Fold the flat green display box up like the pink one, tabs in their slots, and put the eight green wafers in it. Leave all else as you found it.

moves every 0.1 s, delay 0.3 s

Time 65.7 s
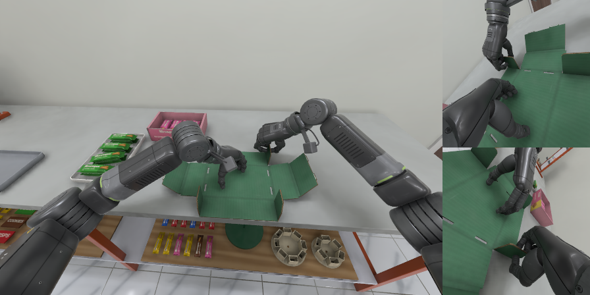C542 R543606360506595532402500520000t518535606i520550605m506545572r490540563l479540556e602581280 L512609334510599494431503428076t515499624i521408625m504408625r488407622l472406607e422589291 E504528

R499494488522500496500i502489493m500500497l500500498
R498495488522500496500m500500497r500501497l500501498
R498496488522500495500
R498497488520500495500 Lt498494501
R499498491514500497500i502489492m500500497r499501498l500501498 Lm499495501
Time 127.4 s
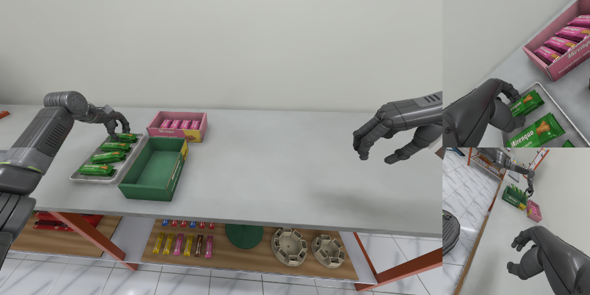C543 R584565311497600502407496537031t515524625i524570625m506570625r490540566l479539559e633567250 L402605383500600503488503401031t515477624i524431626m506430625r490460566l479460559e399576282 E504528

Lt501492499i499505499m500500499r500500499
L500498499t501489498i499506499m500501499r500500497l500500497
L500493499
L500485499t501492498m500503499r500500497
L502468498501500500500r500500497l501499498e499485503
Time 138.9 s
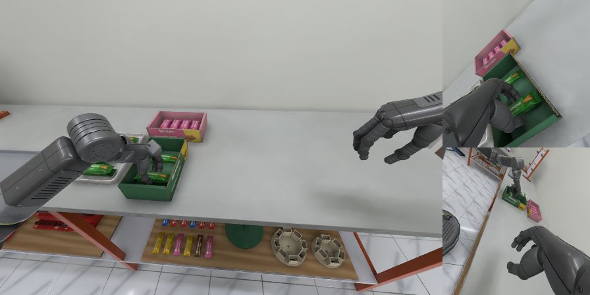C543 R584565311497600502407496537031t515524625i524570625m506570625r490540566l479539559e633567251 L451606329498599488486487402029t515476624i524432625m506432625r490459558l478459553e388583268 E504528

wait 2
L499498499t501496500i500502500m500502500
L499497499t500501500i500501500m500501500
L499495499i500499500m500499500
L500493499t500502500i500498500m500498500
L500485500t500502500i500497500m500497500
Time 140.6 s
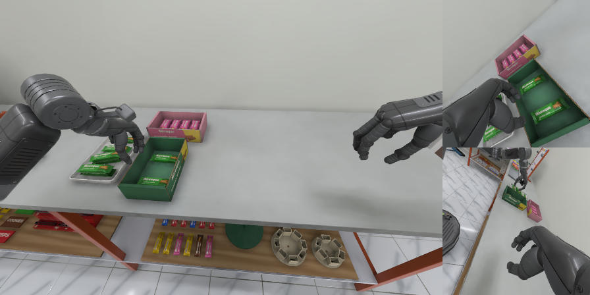C542 R584565311497600502407496537031t515524625i524570625m506570625r490540566l479539559e633567251 L435586337499600492496492400037t515479624i524428625m506427626r490459563l479461557e385574269 E504528

L447501525505490501500r500501501e491495489
L450508524505491501500
L455516522505492501500l500499501
L469517515504494500500
L484511507
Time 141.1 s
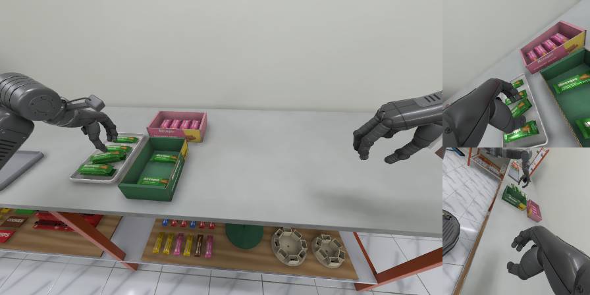C543 R584564311497600502407496537031t515524625i524570625m506570625r490540566l479539559e633567251 L410586350500600500511500401037t515479624i524428625m506427626r490460566l478462559e381572263 E504528

hold
L500500500
hold
L500499499
hold
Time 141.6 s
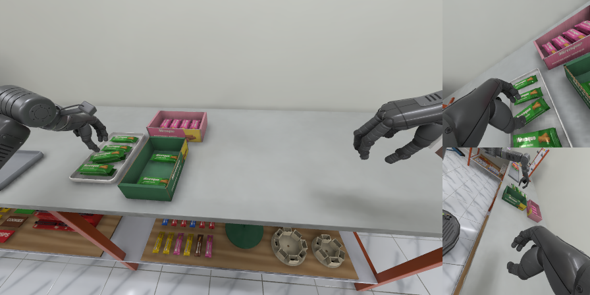C543 R584564311497600502407496537031t515524625i524570625m506570625r490540566l479539559e633566251 L402591355499600503517503401037t515479624i524428625m506427626r490460566l478461560e380573261 E504528

L500506498t500502500i500498500m500498500
L501520498500499500500
L501529498i500498500
L501528499500499500500
L500520499
L500512499
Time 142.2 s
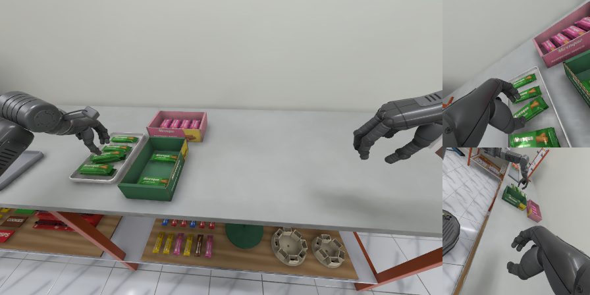C543 R584564311497600502407496537031t515524625i524570625m506570625r490540566l479539559e633566251 L402598354499600503517503402040t515481624i524426625m506425626r490460566l478461560e379575259 E504528

L500506499
hold
hold
hold
Lt500496500i500503500m500504499
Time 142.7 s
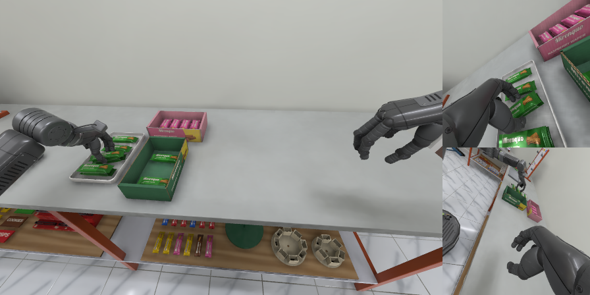C543 R584564311497600502407496537031t515524625i524570625m506570625r490540566l479539559e633566251 L402604354499600503518503402040t515481624i524426625m506425626r490460566l478461560e379577257 E504528

Lt500494500i500505500m500506499
Li500505500
Lt500495500i500505500m500505500
Lt501500500i500505500m500504500
Lt501499500i500501500m500499500
Lt501494498i499502499m500501499r500500499l501500499
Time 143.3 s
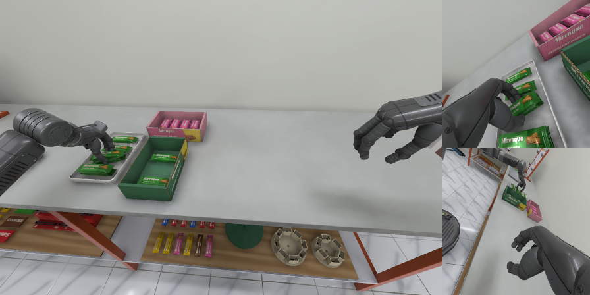C543 R584564311497600502407496537031t515524625i524570625m506570625r490540566l479539559e633566251 L402604354499600503518503402031t515476625i524430626m506431625r490460566l478461560e379577257 E504528

Lt501490498i499502499m500501499r500500497l501500497
L500498499m500503499
L500493499t500493499i500505499r500500497
L500485499r500500497l500500498
L501470499501501500500l501500498
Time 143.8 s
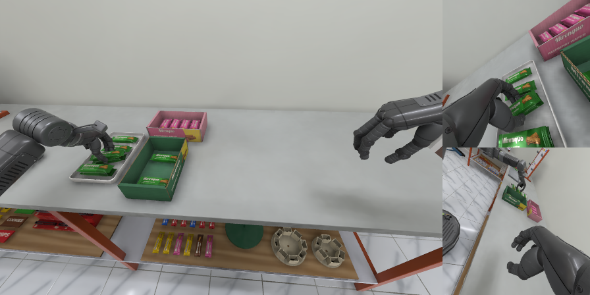C543 R584564311497600502407496537031t515524625i524570625m506570625r490540566l479539559e633566251 L402604354499600503518503402029t515475624i524430625m506431625r490460563l479461558e379577257 E504528

L505458498501503500500
L518458494501505500500i499504499r500499497l500499498
L533468491500507500500
L544483488500508500500
L550492487501509500500r500499499l500499498e507501510
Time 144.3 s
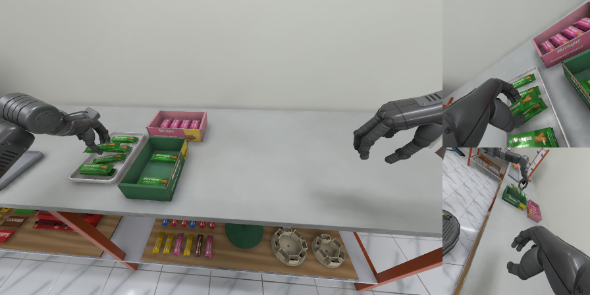C543 R584564311497600502407496537031t515524625i524570625m506570625r490540566l479539559e633566251 L404591354500600504515504401029t514475624i524431625m507431625r490460560l479460555e380574260 E504528

L551499486501509500500e507502509
L551499486501509500500
L551500486501509500500
L551500486501508500500
L551500486501508500500
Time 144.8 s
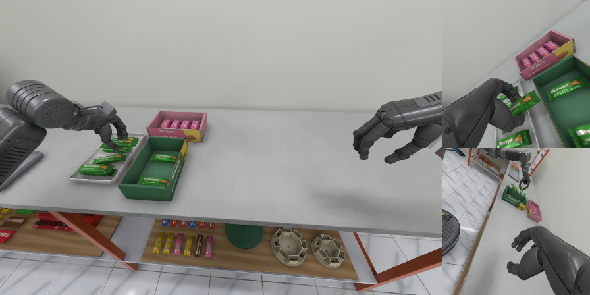C542 R584565311497600502407496537031t515524625i524570625m506570625r490540566l479539559e633567251 L427587348500600505500505400029t514475624i524431625m507431625r490458558l478459552e383575266 E504528

L549499487501508500500
L535499490500506500500
L520499494500504499500
hold
hold
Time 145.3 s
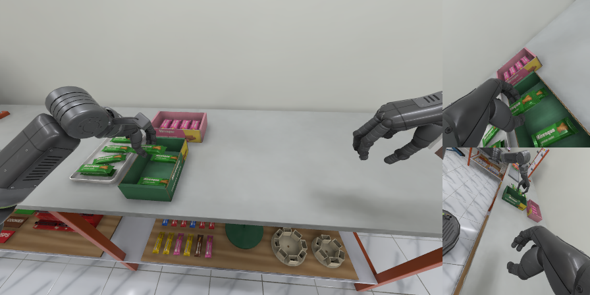C542 R584565311497600502407496537031t515524625i524570625m506570625r490540566l479539559e633567251 L450588342500600507487507401029t514475624i524431625m507431625r490458558l478459552e391578274 E504528

hold
hold
hold
hold
hold
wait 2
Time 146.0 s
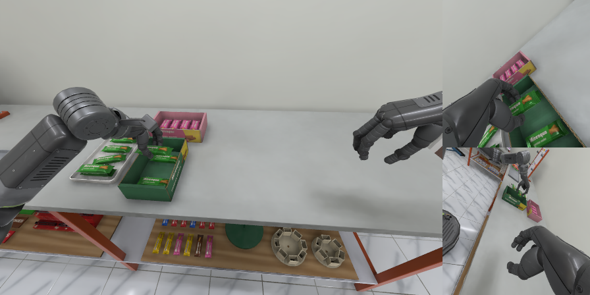C542 R584565311497600502407496537031t515524625i524570625m506570625r490540566l479539559e633567251 L452587342501600507486507401029t514475624i524431625m507431625r490458558l478459552e391578274 E504528

L499517500
L498536500
L498549499
L499546499500499500500
L500534499
L500521499e498505494
L500508499
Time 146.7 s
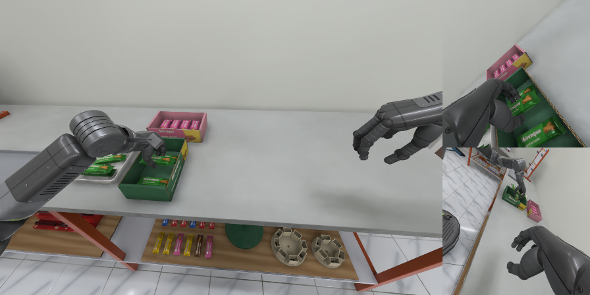C542 R584565311497600502407496537031t515524625i524570625m506570625r490540566l479539559e633567251 L452603342501600506486507401029t514475624i524431625m507431625r490458558l478459552e389585269 E504528

L499502499
hold
hold
hold
L500499500t501494499i500503500r500499499
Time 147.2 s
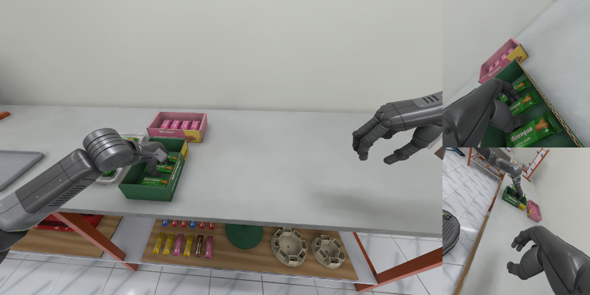C542 R584565311497600502407496537031t515524625i524570625m506570625r490540566l479539559e633567251 L452609343501600507487507401029t514475624i524431625m507431625r490458558l478459552e389586268 E504528

L500497499t500497500i500501500m500501500
L500496499t500501500i500499500m500499500r500501500
L499493499t500501500m500499500r500501501
L499484499t500502500i500498500m500498500
L500473499t500502500i500498500m500498500
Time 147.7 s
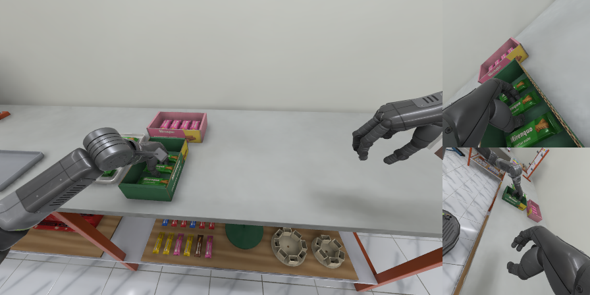C542 R584565311497600502407496537031t515524625i524570625m506570625r490540566l479539559e633567251 L452609342501600506487506401030t514476625i524431626m507431625r490458557l478459552e389586268 E504528

L500459499
L497450500r500500502l500501502
L483454499t501501500m500499500r500502503
L467467498r500502504l501503503
L452482497499499500500r500502503l501502503
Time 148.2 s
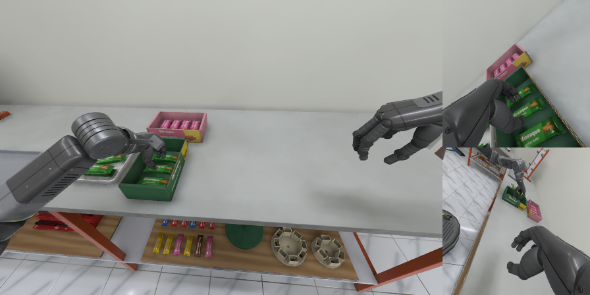C542 R584565311497600502407496537031t515524625i524570625m506570625r490540566l479539559e633567251 L451595342501600507487507401035t514478625i524428625m507428625r490459559l478459553e390581272 E504528

L445492497r500500502l501502503
L442498497499499500500r500500502l500500502
L443500497499499501500l500500502
L443499497r500500502
L444501497499499500500e482485470
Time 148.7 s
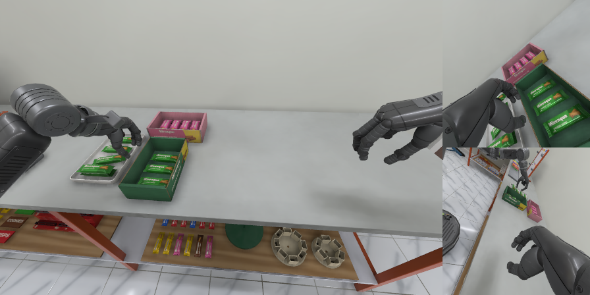C542 R584565311497600502407496537031t515524625i524570625m506570625r490540566l479539559e633567251 L430586342501600506488506401036t515479625i524428625m507428625r490461563l479462557e381575262 E504528

L446508497499499500500r500499501l500499501
L452516497r500499501
L467516498l500499501
L483511498
L495504499
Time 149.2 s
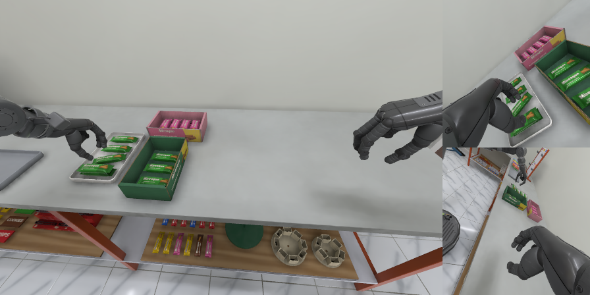C543 R584564311497600502407496537031t515524625i524570625m506570625r490540566l479539559e633567251 L404588340500600504489504401036t515479625i524428625m507428625r491460565l479461559e372568247 E504528

hold
hold
L501499499499500500500
hold
hold
hold
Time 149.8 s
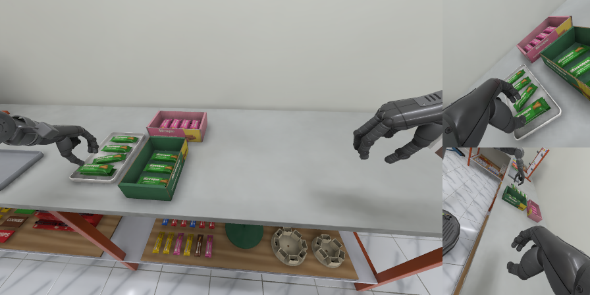C543 R584564311497600502407496537031t515524625i524570625m506570625r490540566l479539559e633567251 L400592340500600504489504401036t515479625i524428625m507428625r490460566l479461559e371567244 E504528

hold
hold
L501498499
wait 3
L500513499t500502500i500497500m500498500
L500526500
L500531499i500498500
L500524499
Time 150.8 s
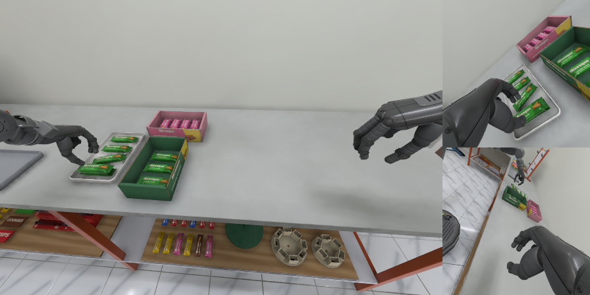C543 R584564311497600502407496537031t515524625i524570625m506570625r490540566l479539559e633566251 L400592340500600503489503401036t515479625i524428625m507428625r490460566l479461559e371568244 E504528

L500516499
L500509499
L500504499
hold
hold
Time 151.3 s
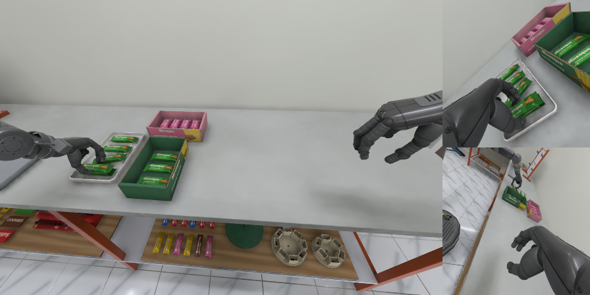C543 R584564311497600502407496537031t515524625i524570625m506570625r490540566l479539559e633566251 L400604340500600503489503401040t515481625i524425625m507426625r490460566l479461559e371569242 E504528

hold
Lt500494500i500505500m500505500
hold
Lt500494500i500505500
Lt500495500i500506500m500505500
Lt500500499i500501500
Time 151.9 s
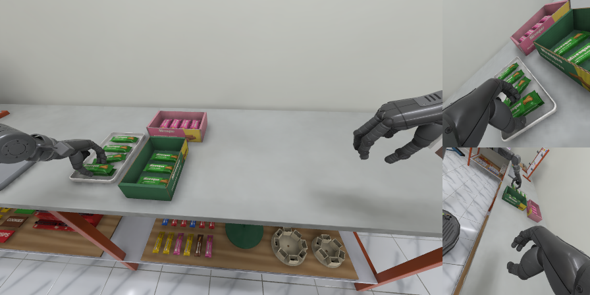C543 R584564311497600502407496537031t515524625i524570625m506570625r490540566l479539559e633567251 L400604340500600503489503401033t515477625i524429626m507429625r490460566l479461559e371569241 E504528

Lt500498500i500502500m499500500
Lt501492498i499503499m499501499r500500499l500500499
Lt501490498r500500497l501500497
L501495499i499504499m500503499
L501490499i499505499m500504499r500500497
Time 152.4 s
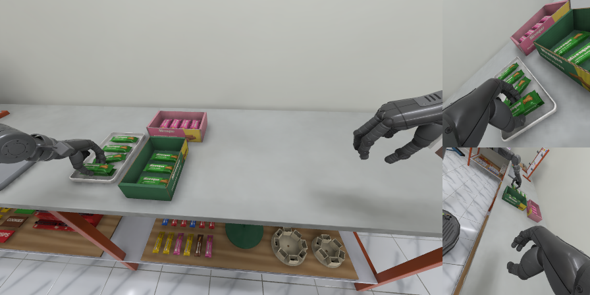C543 R584564311497600502407496537031t515524625i524570625m506570625r490540566l479539559e633567251 L400604340500600503489503401030t515476625i524431626m506431625r490460566l479461559e371569241 E504528

L501477499501500500500r500500497l500500498
L502461500502501500500l500500498
L513454502504501500500i500505499r499500497l500500498
L529462507506501499500t500492499l500499498
L544478511506501499500
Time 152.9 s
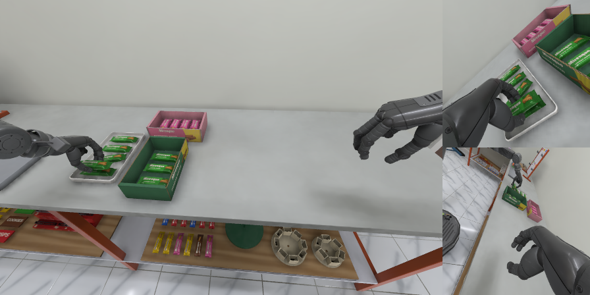C543 R584564311497600502407496537031t515524625i524570625m506570625r490540566l479539559e633566251 L400599340500600503489503401029t515475624i523431626m506431625r491460561l479461556e371568242 E504528

L552491514507501499500r500499498l500499498
L554497514507500499500e516514529
L554499513507500499500
L555499514507501499500r500498499
L555501514507501499500
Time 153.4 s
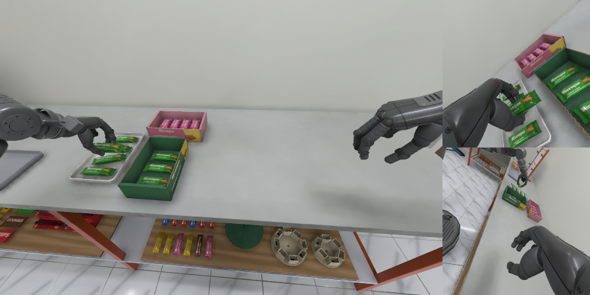C543 R584564311497600502407496537031t515524625i524570625m506570625r490540566l479539559e633567251 L419587346502599514488514402029t515475625i524431626m506431625r490459558l478459553e376573254 E504528

L554500514507501499500
L554499514507501499500
L545499511506501499500
L529499506
L512499502502500500500
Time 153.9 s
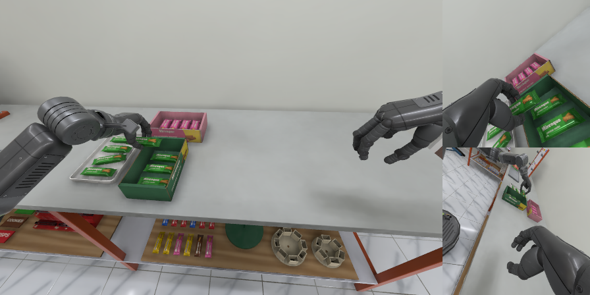C542 R584565311497600502407496537031t515524625i524570625m506570625r490540566l479539559e633567251 L446587354503597525487525404029t514475625i524431626m506431625r490458557l478459552e388581270 E504528

hold
hold
hold
hold
hold
hold
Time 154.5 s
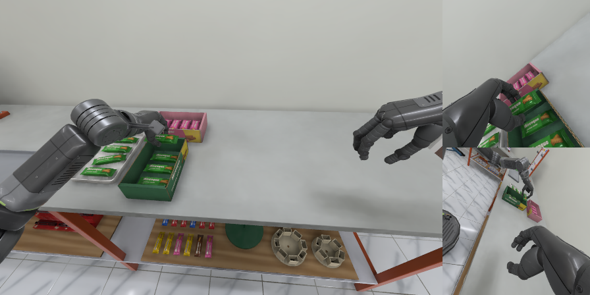C542 R584565311497600502407496537031t515524625i524570625m506570625r490540566l479539559e633567251 L453587356504596529486529405029t514475625i524431626m506431625r490458557l478459552e393583274 E504528

L499500499
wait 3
L498512499
L498526499500499500500
L498536499
L499534499
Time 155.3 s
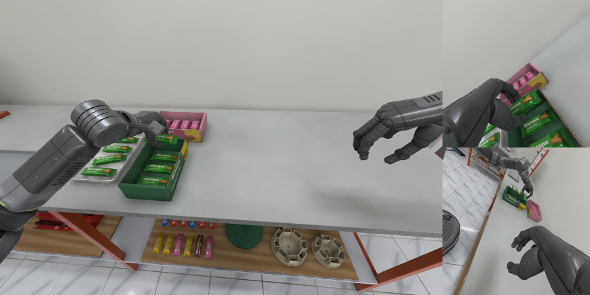C542 R584565311497600502407496537031t515524625i524570625m506570625r490540566l479539559e633567251 L453589356504596529486529405029t514475625i524431626m506431625r490458557l478459552e393584274 E504528

L499527499
L499517499e497504494
L499508499
hold
hold
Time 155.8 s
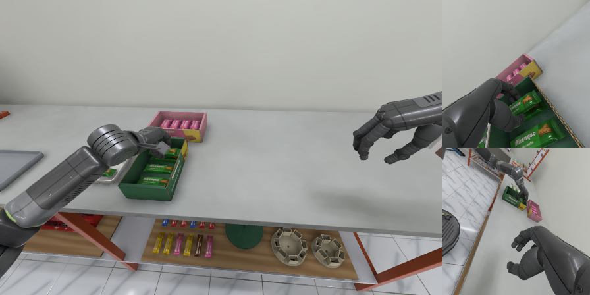C542 R584565311497600502407496537031t515524625i524570625m506570625r490540566l479539559e633567251 L453603356504596528487529405029t514475625i524431626m506431625r490458557l478459552e392589269 E504528

hold
L500497499t501494499i499504499m500502499
L500496499t500498500i500501500m500501500
L500495499t500501500i500499500m500499500
L500493500t500501500i500498500
L500484500t500502500i500498500m500498500
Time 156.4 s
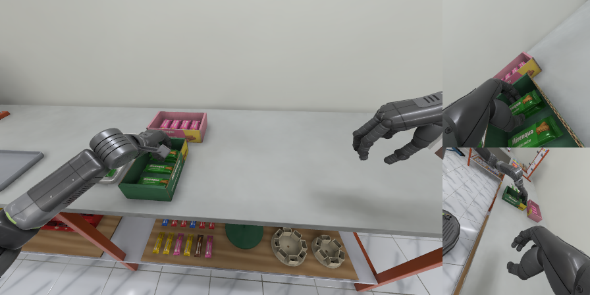C542 R584565311497600502407496537031t515524625i524570625m506570625r490540566l479539559e633567251 L453604356503596528487529405029t514475625i524431626m506431625r490458557l478459552e391589269 E504528

L499474500t500502500i500497500m500497500
L495461500t500503500m500497500
L489455502499500500500m500499500r500501504l500501503
L473465506496500500500t501501500l500501504
L458481511494501501500r500501503l500501503
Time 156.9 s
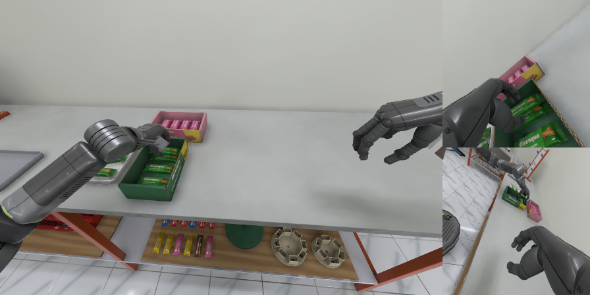C542 R584565311497600502407496537031t515524625i524570625m506570625r490540566l479539559e633567251 L452595356503596528487529405036t514478625i524427626m506428625r490458557l478459552e392586271 E504528

L447494513492501501500r500500502l500500502
L445497514492500501500i500501500r500500502l500500502
L446499514492500501500
L446499514493500501500r500500502
L446499514493500501500r500500502l501500502
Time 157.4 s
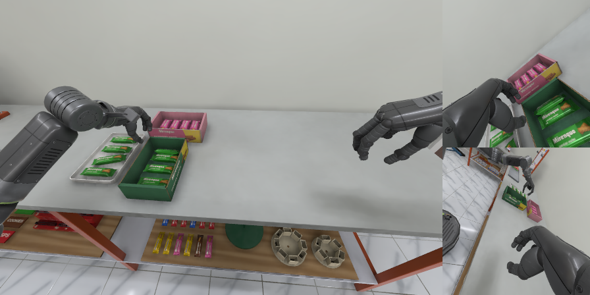C542 R584565311497600502407496537031t515524625i524570625m506570625r490540566l479539559e633567251 L433586361503598519486519403037t515479625i524427626m506428625r490459562l478460556e388578271 E504528

L447504513493500502500
L455516512493500502500r500500502
L464529509495500501500r500501501e501500501
L478527505497500501500r500501501
L488517502r500501501
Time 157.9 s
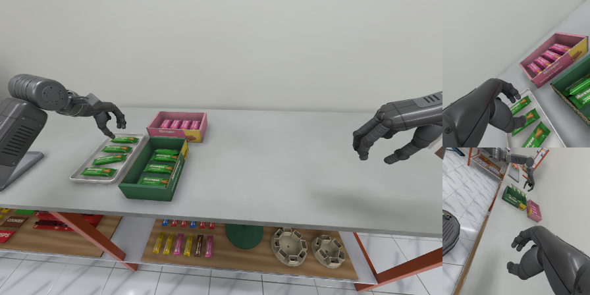C542 R584565311497600502407496537031t515524625i524570625m506570625r490540566l479539559e633567251 L408588367501600506486506401036t515479625i524428626m506428625r490459565l479461559e388574272 E504528

L497504500
L499501500500500500500
L500499499
hold
hold
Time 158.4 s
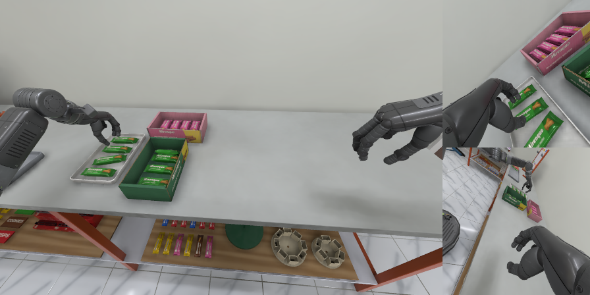C542 R584565311497600502407496537031t515524625i524570625m506570625r490540566l479539559e633567251 L402597369500600503485503401036t515479625i524428626m506428625r490460566l479460559e388575271 E504528

hold
hold
L501498499
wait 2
L500512498500499500500t500502500i500498500m500498500
L499525497
L499531497500498500500m500498500
L499524498
L500515499
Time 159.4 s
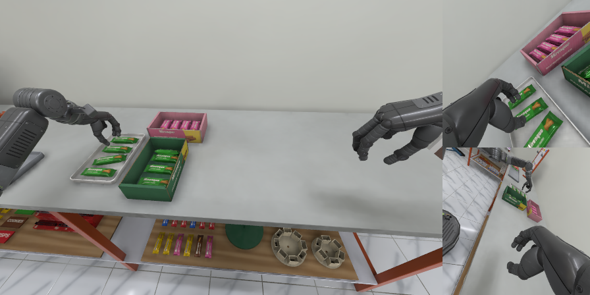C542 R584565311497600502407496537031t515524625i524570625m506570625r490540566l479539559e633567251 L402599369500600503486503401038t515480625i524427626m506427625r490460566l479460559e387577270 E504528

L500509499
hold
hold
hold
Lt500495499i500504499m500502500
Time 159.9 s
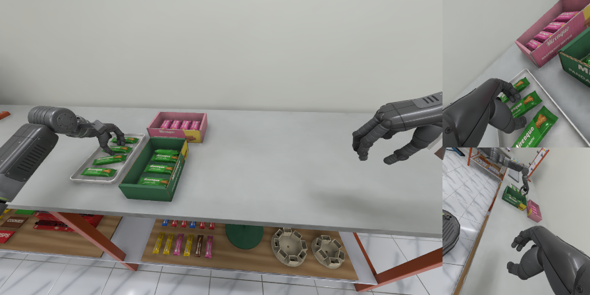C542 R584565311497600502407496537031t515524625i524570625m506570625r490540566l479539559e633567251 L402608369500600504488504401040t515481625i524426626m506426625r490460566l479460559e387580268 E504528

Lt500493499i500506499m500504500
Lt500494500i500506500
Lt500496500m500504500
Lt500502500i500499500m500504500
Lm500501501
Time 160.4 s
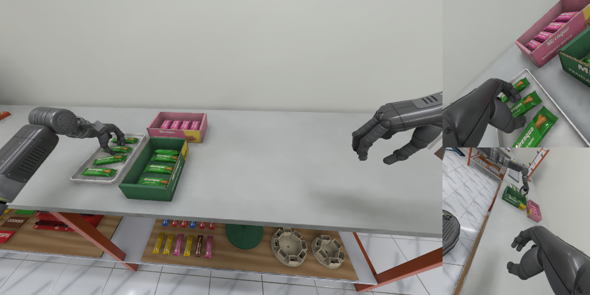C542 R584565311497600502407496537031t515524625i524570625m506570625r490540566l479539559e633567251 L402608369500600504488504401034t515478624i524429625m506427625r490460566l479460559e387580268 E504528

Lt500495499i499503499m501500500r500500499
Lt501490498i499506499m500501499r500500497l500500498
Lt501491499m500502499
L500494499i500504500r500500497l501500497
L500485499r500500497
L501468499r500500497l501499498
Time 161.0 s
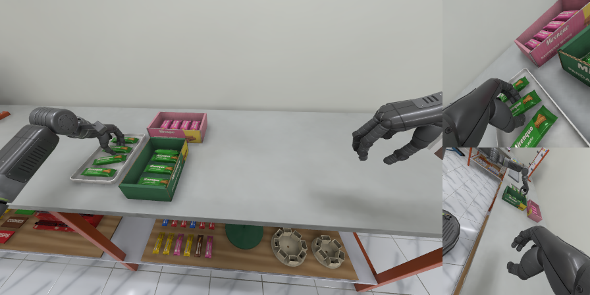C542 R584565311497600502407496537031t515524625i524570625m506570625r490540566l479539559e633567251 L402609369500600503488503401029t515475624i524431625m506431625r490460564l479460558e387580268 E504528

L503453498500501500500t500494499i499505499m500503499r500500497l500500498
L511449491499501500500
L521456483498500501500r500499498l500500498
L532473474497500501500
L539487468497500500500e494497494
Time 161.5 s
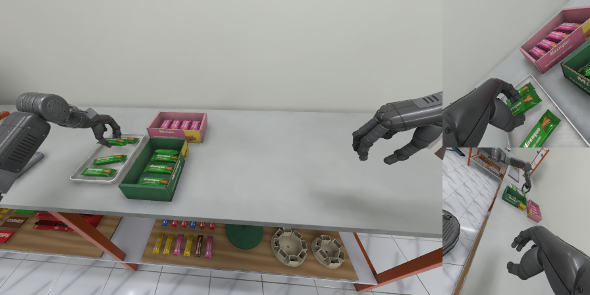C542 R584565311497600502407496537031t515524625i524570625m506570625r490540566l479539559e633567250 L403594368500600503487503401029t515475624i524431626m506431625r490460560l479460554e387575271 E504528

L543497464496500500500r499499499l500499499
L544500463
L544500464497501500500
L544500464497501500500
L544500464496500500500
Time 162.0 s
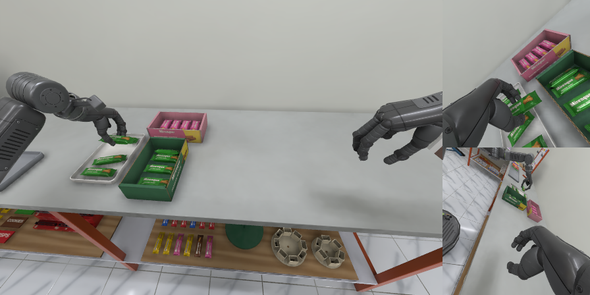C542 R584565311497600502407496537031t515524625i524570625m506570625r490540566l479539559e633567251 L421587353499600498487498401029t515475624i524431626m506431625r490459558l479459553e385574268 E504528

L544500465496500500500
L543499465496500500500
L541499466497501500500
L530499475
L517499486
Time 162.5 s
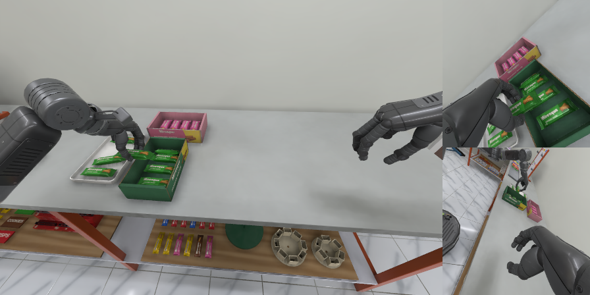C542 R584565311497600502407496537031t515524625i524570625m506570625r490540566l479539559e633567251 L443588336499600493487493401029t515475624i524431626m506431625r490458558l478459553e387575271 E504528

L506499495499500500500t502493499m500502500r500499499
hold
hold
hold
hold
